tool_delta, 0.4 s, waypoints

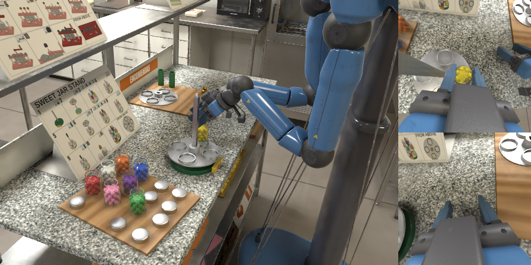R 4 708 1398, -76 64 8, 11 0 99, 62. L 37 632 1195, -57 76 31, 48 0 88, 39. Base. Camera 1623, 2 50 87, 100 -4 0

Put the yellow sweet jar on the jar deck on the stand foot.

R500500500 L495500506500500500461 B500500500
